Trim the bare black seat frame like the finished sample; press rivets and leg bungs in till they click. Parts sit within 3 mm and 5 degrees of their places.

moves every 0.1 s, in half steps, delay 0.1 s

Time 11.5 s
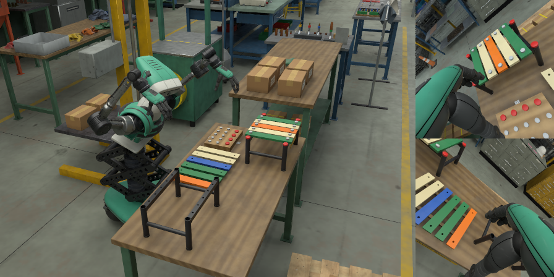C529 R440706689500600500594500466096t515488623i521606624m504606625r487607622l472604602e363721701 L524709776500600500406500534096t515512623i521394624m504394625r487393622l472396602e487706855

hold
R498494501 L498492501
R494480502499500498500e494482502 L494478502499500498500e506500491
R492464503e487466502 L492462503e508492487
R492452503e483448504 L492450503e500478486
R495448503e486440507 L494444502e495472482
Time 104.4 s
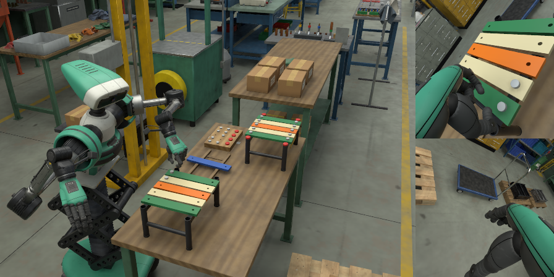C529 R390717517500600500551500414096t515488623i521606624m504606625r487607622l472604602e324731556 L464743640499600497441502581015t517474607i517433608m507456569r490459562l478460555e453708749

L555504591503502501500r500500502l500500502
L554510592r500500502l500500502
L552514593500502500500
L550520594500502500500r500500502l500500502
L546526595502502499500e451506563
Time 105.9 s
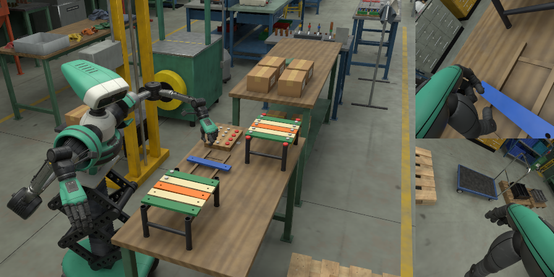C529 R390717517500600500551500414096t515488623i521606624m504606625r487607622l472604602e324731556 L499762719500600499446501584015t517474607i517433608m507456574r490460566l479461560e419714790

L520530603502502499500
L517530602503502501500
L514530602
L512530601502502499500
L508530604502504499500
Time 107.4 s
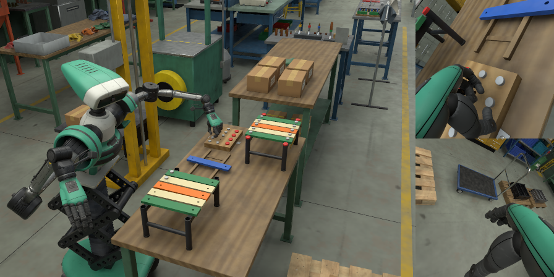C529 R390717517500600500551500414096t515488623i521606624m504606625r487607622l472604602e324731556 L505783777500600500449500586015t517474607i517433608m507456574r490460566l479461560e416717791

L500518500
L500520500
L500516500t500497500i500503500
L500510500t500495500i500505500
Li501505500
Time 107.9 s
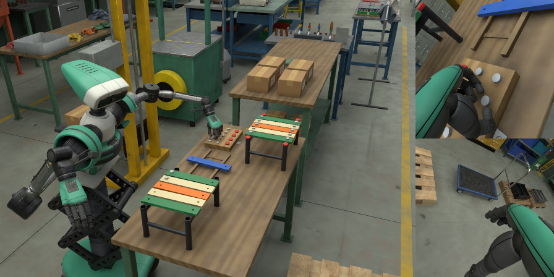C529 R390717517500600500551500414096t515488623i521606624m504606625r487607622l472604602e324731556 L506787777500600500449500586013t517473607i517434608m507456574r490460566l479461560e417718790

L498504501i501505500
Lt500498500i500505500
Li500505500
Lt501501499i500501499
Lt501499498i501502498m500500499r500499498l500500499
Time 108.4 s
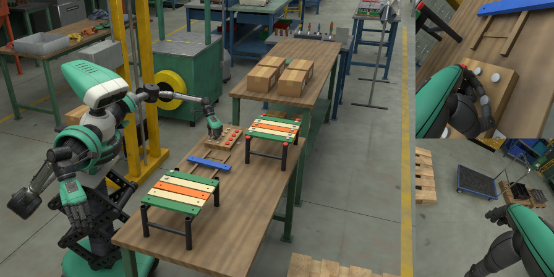C529 R390717517500600500551500414096t515488623i521606624m504606625r487607622l472604602e324731556 L505787777500600500449500586006t517469607i518440608m507456574r490460566l479461560e417718790

Lt501496497i501504497m500500497r500500497l500500497
Lt500495498
Lt500495499i500505499m500500497r500500497l501500497
L500500500i501506499m500500497r500500497l501499497
L500494500t500496498m500500497r500500497
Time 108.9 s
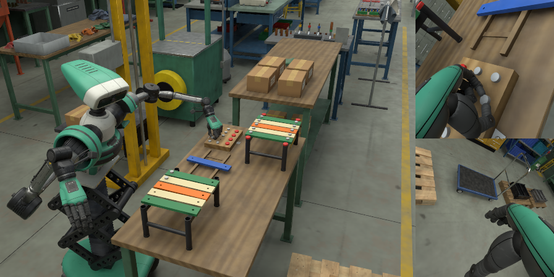C529 R390717517500600500551500414096t515488623i521606624m504606625r487607622l472604602e324731556 L505787777500600500449500586005t518468606i518440607m507456570r490460562l479461556e417718790

L500488500i501506498m500500497r500500497l500500498
L500480500i501506497m500500497r500500497l500500498
L500476500
L500472500m500500497r499499498l500499498
L500468500
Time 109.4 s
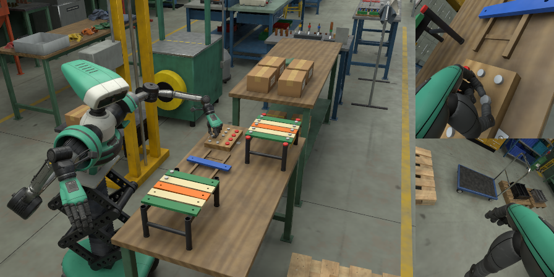C529 R390717517500600500551500414096t515488623i521606624m504606625r487607622l472604602e324731556 L505783777500600500449500586005t518468606i518440608m507456566r491460558l479460553e416717791

L499456498
L499444491m500499498r500499499l500499499
L497444456
L493454420498502501500
L490464400r500499499
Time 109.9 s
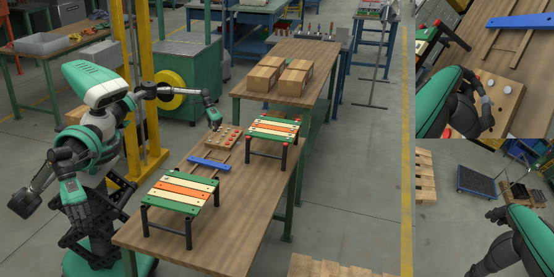C529 R390717518500600500551500414096t515488623i521606624m504606625r487607622l472604602e324731556 L505771771500600500449500586005t518468606i518440608m507455563r490459557l478459551e413714792

L491468395500502500500
L490472393
L488474394
L486472395
L485472396498502501500
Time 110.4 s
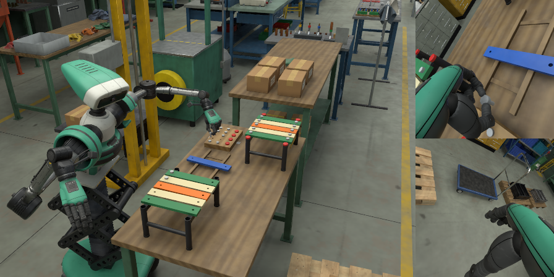C529 R390717517500600500551500414096t515488623i521606624m504606625r487607622l472604602e324731556 L502763742500600501450499587005t518468606i518440608m507455562r490458556l478458551e414714792

L482472396
L479472395e527502486
L476472395e532498483
L475470396499502498500
L471472398
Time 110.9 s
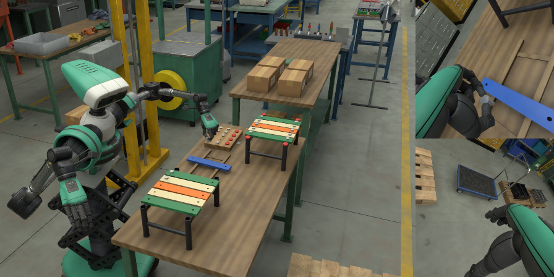C529 R390717517500600500551500414096t515488623i521606624m504606625r487607622l472604602e324731556 L497755714500600500451500587005t518468606i518440608m507455562r490458556l478458551e423714787

L471472398
L470472399
L466472402498502501500
L462472402
L459472402500502500500e549492452
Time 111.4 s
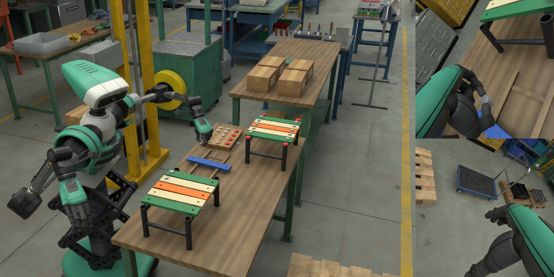C529 R390717517500600500551500414096t515488623i521606624m504606625r487607622l472604602e324731556 L488747686500600500452500588005t518468606i518440608m507455562r490458556l478458551e436716777

L459472402
L457472403
L454474405
L454476405500502500500
L451480405e540482424
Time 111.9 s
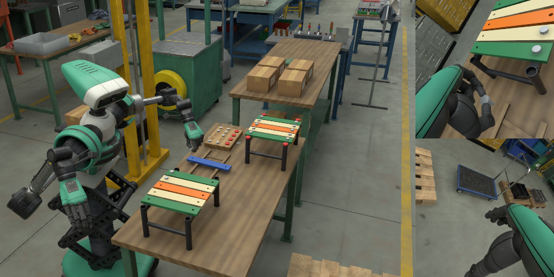C529 R390717517500600500551500414096t515488623i521606624m504606625r487607622l472604602e324731556 L476740660500600500453500588005t518468606i518440608m507455562r490458556l478458551e449713759

L450482406t499497498i501507496r500499500
L445488407
L444496408
L442502409497502499500t499498499i501506497
L440506410t500500499i501504497m500500501e512488412
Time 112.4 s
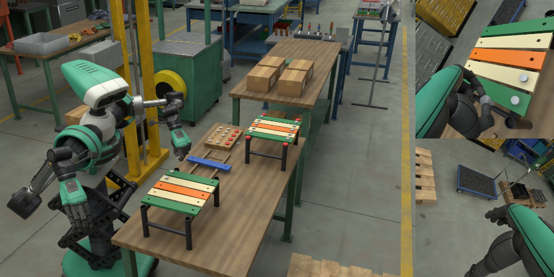C529 R390717517500600500551500414096t515488623i521606624m504606625r487607622l472604602e324731556 L462737634500600500454500589005t517468606i518440608m507455562r490457556l478458551e457710735

L439514411500502500500i501504498m500500502r500500501l500500501e506486411
L441520417t500499499
L454526440t500498499i501504498
L469528463t500497499i501505498
L486518483i501505497m500500499r499500499l500500499
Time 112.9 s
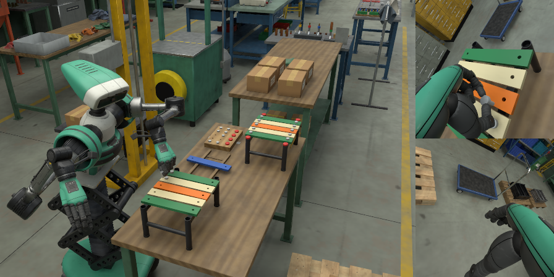C529 R390717517500600500551500414096t515488623i521606624m504606625r487607622l472604602e324731556 L447742613500600501455499589006t517468606i519440607m507455564r490457557l478458552e457709716

Lt500498499
Lt499500499i500503498l501500500
Lt500500499m500501502r500500501l501501501
Li500503499r500501502l501501502
L501508502498500501500
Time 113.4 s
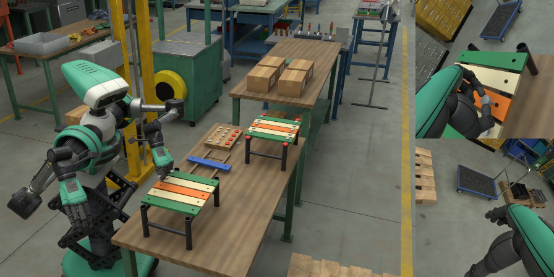C529 R390717517500600500551500414096t515488623i521606624m504606625r487607622l472604602e324731556 L446744612500600500455500589006t517469606i518440607m507456565r490458557l478459552e457709715

L502518503496500501500
L502520503
L501520502
L500522500
L500522500
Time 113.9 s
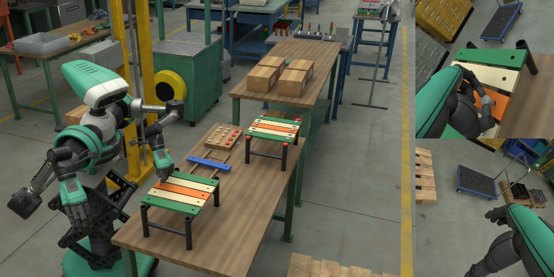C529 R390717517500600500551500414096t515488623i521606624m504606625r487607622l472604602e324731556 L447749612500600498455501589006t517469606i518441607m507456566r490458558l478459553e457713717

L500520500
L500516500
Lm500500501r500500501l500500501
L500504500
hold
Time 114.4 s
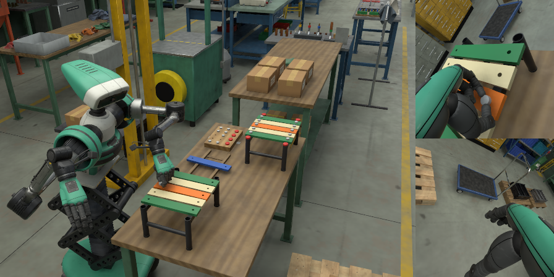C529 R390717517500600500551500414096t515488623i521606624m504606625r487607622l472604602e324731556 L447753612500600498455501589006t517469606i518441607m507456566r490458559l478459554e457715717

Ll501500500
Li501502499
L499496503i500501500l501500500
Lt500501500i500499500l499500500
L500496500t500502500
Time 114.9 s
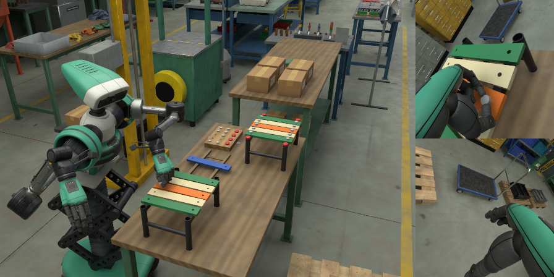C529 R390717517500600500551500414096t515488623i521606624m504606625r487607622l472604602e324731556 L447753612500600498455501589006t517469606i518440608m507456566r490458559l478460554e457715717

L500492500t500503500i500498500
L502474506t500503500i500497500
L508456519t499504500i499494500m500500501r500500501l501500501e502476518
L522458550t500502500m500501504r500501503l501501503e502478549
L536470580m500500506r500501505l501501504e501490582
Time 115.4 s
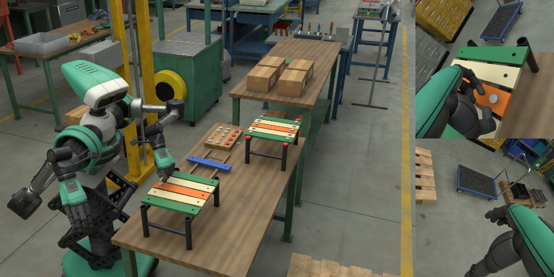C529 R390717517500600500551500414096t515488623i521606624m504606625r487607622l472604602e324731556 L449746617500600498455502589014t517474606i517434608m507456568r490459561l478460555e457711723

L543482597m500500505r500501505l501501504
L543490601501498502500i500499500m500500504r500501503
L542494600r500500502
L541498598503498501500
L543500597l500500501e465502594
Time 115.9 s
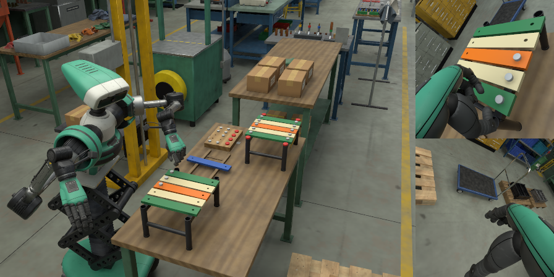C529 R390717517500600500551500414096t515488623i521606624m504606625r487607622l472604602e324731556 L461743644500600498454501589014t517474606i517432608m507457574r490460566l479461559e453713750

L544500599e457500593
L544502599e451502587
L544508599
L543514597502498499500
L541518595
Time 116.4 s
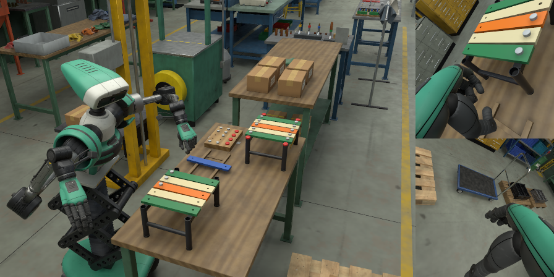C529 R390717517500600500551500414096t515488623i521606624m504606625r487607622l472604602e324731556 L473745671500600499453501588014t517474606i517432608m507457574r490460566l478461560e439714773

L541524595501498502500
L543530594501498502500
L542534593
L539536592
L539538592500498500500
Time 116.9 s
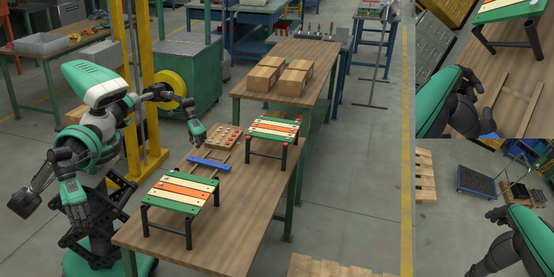C529 R390717517500600500551500414096t515488623i521606624m504606625r487607622l472604602e324731556 L484753696500600499452501588014t517474606i517432608m507457574r490460566l478461560e424715786

L542538593
L542536593502498499500
L541536591
L539538592
L540538594
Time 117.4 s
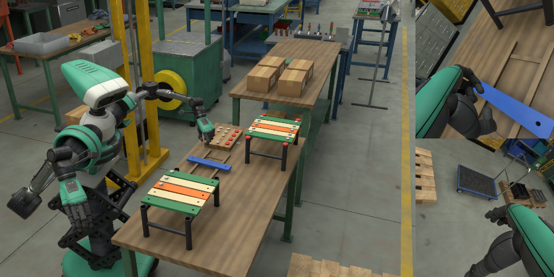C529 R390717517500600500551500414096t515488623i521606624m504606625r487607622l472604602e324731556 L495763722500600499451501587014t517474606i517432608m507457574r490460566l478461560e416714791

L542536593502498499500
L541536591
L539538592
L541538591500498500500
L540540589e522508490
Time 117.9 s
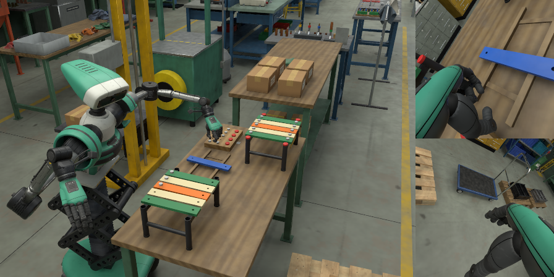C529 R390717517500600500551500414096t515488623i521606624m504606625r487607622l472604602e324731556 L506774747500600499450501586014t517474606i517432608m507457574r490460566l478461560e417716790

L536542584503498501500
L529538563
L517536539
L507522517
hold
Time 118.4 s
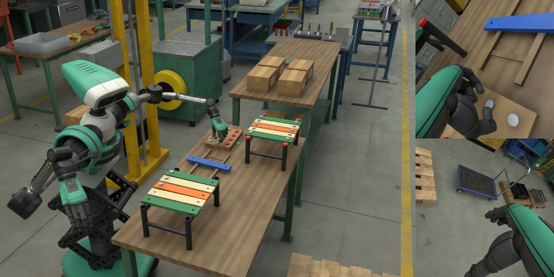C529 R390717517500600500551500414096t515488623i521606624m504606625r487607622l472604602e324731556 L512783762499600500449500586014t517474606i517432608m507457574r490460566l478461560e422719787

L500500500
L500498500
L500500500
L501508502
L501516502
L501518502
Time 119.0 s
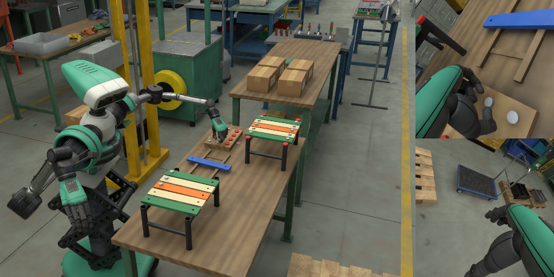C529 R390717517500600500551500414096t515488623i521606624m504606625r487607622l472604602e324731556 L512785762500600500449499586014t517474606i517432608m507457574r490460566l478461560e422719787

L501516502t500497500i500503500
L500510500t500495500i500505500
L499506498
Li500505500
Lt500498500i500504501
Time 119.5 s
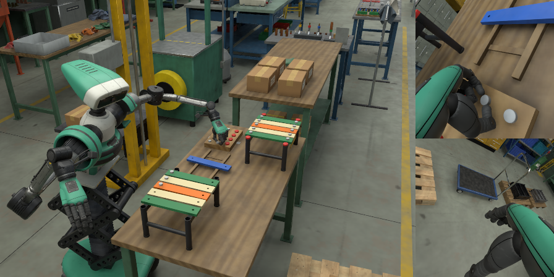C529 R390717517500600500551500414096t515488623i521606624m504606625r487607622l472604602e324731556 L513787762500600500449500586008t517470606i518437607m507457574r490460566l478461560e423720787

Li500504501
Lt500503500i500502500
Lt500500499i500501499l501500499
Lt501496498i501503498m500500497r500500497l501500498
Lt501494498i501505498l501500497
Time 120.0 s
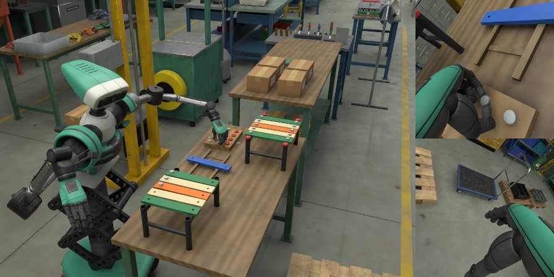C529 R390717517500600500551500414096t515488623i521606624m504606625r487607622l472604602e324731556 L513787762500600500449500586007t517470606i518440607m507457574r490460566l479461559e423720787

Lm500500497r500500497
L498500501t501495498i501506498m500500497r500500497l501500497
L498494501t500495498m500500497r500500497
L500488500i501507498m500500497l501500498
L500480500t500497499i501505498m500500497r500500497l500500498
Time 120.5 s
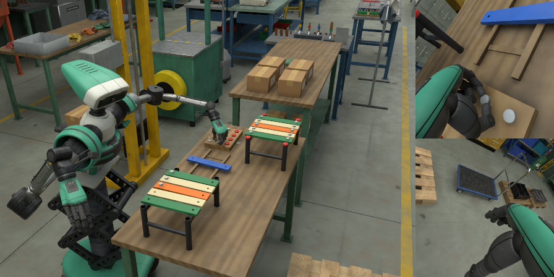C529 R390717517500600500551500414096t515488623i521606624m504606625r487607622l472604602e324731556 L512787762500600500449499586004t518468606i518440607m507457569r490460561l479461555e422720787

L500476500t500499499i500504498m500500497
L500472500m500499498r500499498l500499499
L500468500
L499456498m500499501r500498500l500499500
L496444491
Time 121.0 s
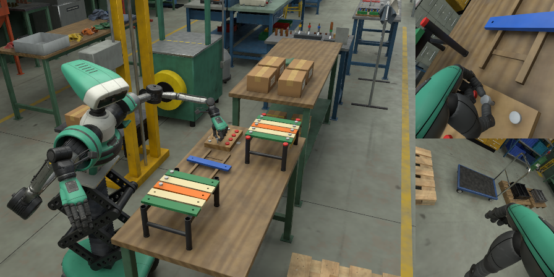C529 R390717517500600500551500414096t515488623i521606624m504606625r487607622l472604602e324731556 L512779762500600500449499586005t518468606i518440608m507456565r490459559l479460553e421718788

L484442463
L468448429500502500500
L460456411
L459462405t500498499
L459466405t500497499i501505498m500500499r500500499l500499499
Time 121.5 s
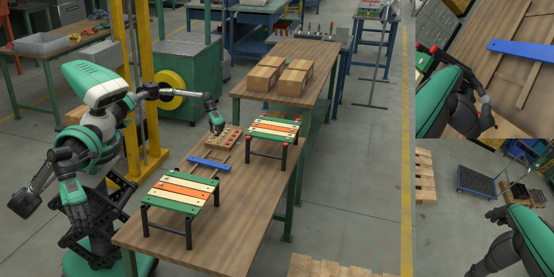C529 R390717517500600500551500414096t515488623i521606624m504606625r487607622l472604602e324731556 L506766746500600501450499586005t518468606i518440608m507455566r490458559l479460553e416714791

L457468406498502501500i501506497m500500498r499499498
L457466406t500496498m500500497l500499498
L457466403t500495498i501507497r500499498
L457466403
L459466405500502500500e524496489
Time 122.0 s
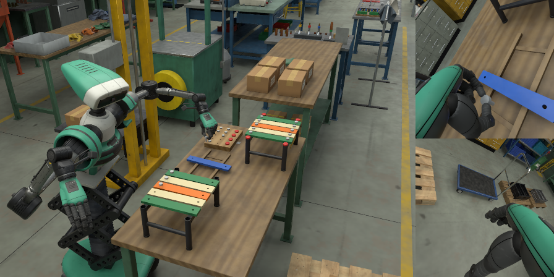C529 R390717517500600500551500414096t515488623i521606624m504606625r487607622l472604602e324731556 L494757720500600501450499587005t518468607i518440608m507455564r490457557l478458551e417714790

L457466406t500495497e530494484
L459464405498502501500t500496498i501506497m500499499
L457466406498502501500t500498499i501504498
L459466405t500499499i501503498m500500501r500500501l501500501
L459466405m500501502r500501502
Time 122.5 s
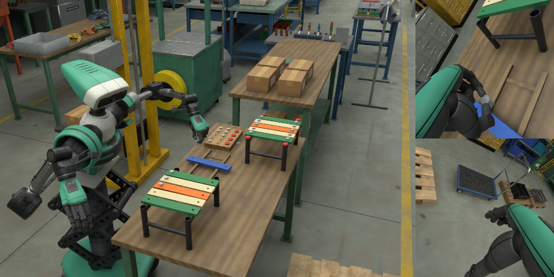C529 R390717517500600500551500414096t515488623i521606624m504606625r487607622l472604602e324731556 L483747694500600500452500588006t518468607i518440608m507455563r490457556l478458551e428713783

L459466405m500501503l501501502
L457468406498502501500r500501502e558490443
L456472404e558486436
L457478403499502498500e557484427
L456484401
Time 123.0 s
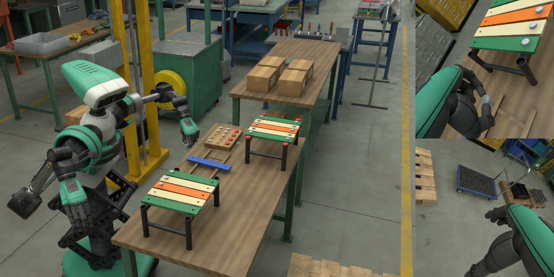C529 R390717517500600500551500414096t515488623i521606624m504606625r487607622l472604602e324731556 L471739668499600500453500588005t518468606i519440608m507456566r490458559l479459553e444711767

L456488401
L455494400500502500500
L455498400
L455498400
L456500401i500504498m500500501e522484405
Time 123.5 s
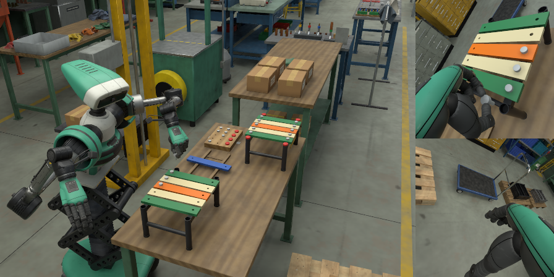C529 R390717517500600500551500414096t515488623i521606624m504606625r487607622l472604602e324731556 L459737640500600501454499589005t518468606i519440608m507456566r490458559l479459553e456708741

L456500401498502501500t500498499i501505498e514482403
L456502401i501505497m500500499r499500499l500500499e506486399
L455506402t500497498i501506497m500500498r499499498l500499499e498490399
L456514401499502498500t500496498m500500497l500499498
L458520407t500495498i501507497r500499498
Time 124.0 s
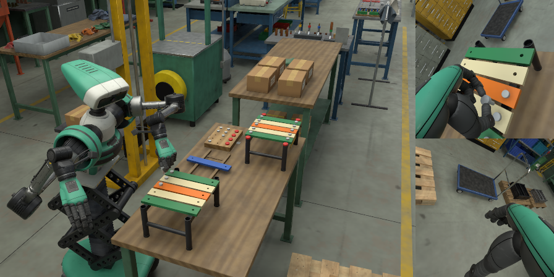C529 R390717517500600500551500414096t515488623i521606624m504606625r487607622l472604602e324731556 L447738613499600501455499589005t518468606i518440608m507456565r490458558l478459552e456705713

L470526431m500499498
L482528456497500499500
L492518481
Lt500497498i501505497
L501500502t500499499i501504498m500501501
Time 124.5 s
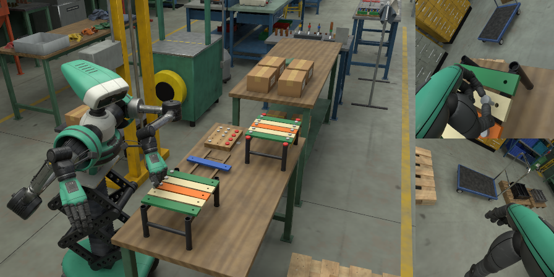C529 R390717517500600500551500414096t515488623i521606624m504606625r487607622l472604602e324731556 L441744599500600500455500589005t517468607i518440608m507455563r490457556l478458551e454707703

Lm500501502r500500501l500501501
Lm500501503r500501502l500501502
L501508502497500502500
L504518502493500505500
L505522504
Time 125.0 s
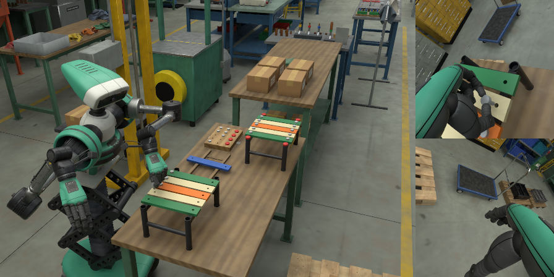C529 R390717517500600500551500414096t515488623i521606624m504606625r487607622l472604602e324731556 L441745599499600498455501589005t517468607i518440608m507456566r490458558l478459553e454709704

L502522503
L498522501
L497520499e500504500
L500518500e501502504
L501516502
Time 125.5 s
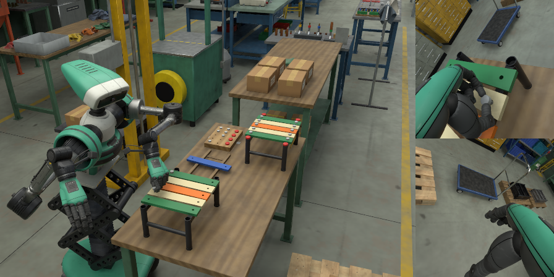C529 R390717517500600500551500414096t515488623i521606624m504606625r487607622l472604602e324731556 L441751600498600497455502589005t517468607i518440608m507456566r490458558l478459553e455711705

hold
hold
hold
Li500502499m500500501
Lt501500500i500501500m500500501
L500496500t500501500i500499500m500500499
